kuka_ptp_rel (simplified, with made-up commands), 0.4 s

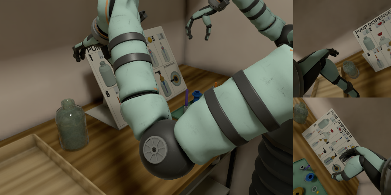R joints 41 35 -14 113 81 -125 72, 499 -197 292, 0 0 -100, 98 18 0, 47, tips 13 9 105, 20 67 106, 5 70 105. L joints 36 31 -5 110 66 -113 76, 539 235 293, 13 -23 -96, -98 -17 -10, 81, tips 13 24 94, 17 -104 94, 3 -106 94. Torso joints 357. Base. Camera 44 629 513, 58 -68 -45, -76 -64 -2

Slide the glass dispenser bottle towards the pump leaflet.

R: PTP_REL {A1 -8.45, A2 -5.93, A3 -4.12, A4 -4.78, A5 -14.58, A6 18.72, A7 -20.96}
R: GRIP(26.5)
R: SET_thumb({thumb_x -0.1, thumb_y 5.1, thumb_z 0.0})
R: SET_index({index_x 0.0, index_y -6.5, index_z 0.1})
R: SET_middle({middle_x 0.0, middle_y -6.6, middle_z 0.1})
L: PTP_REL {A1 -9.55, A2 -4.04, A3 4.06, A4 -2.99, A5 -13.80, A6 23.64, A7 -4.88}
L: SET_thumb({thumb_x 0.0, thumb_y 2.7, thumb_z -1.6})
L: SET_index({index_x -0.1, index_y -1.9, index_z -1.4})
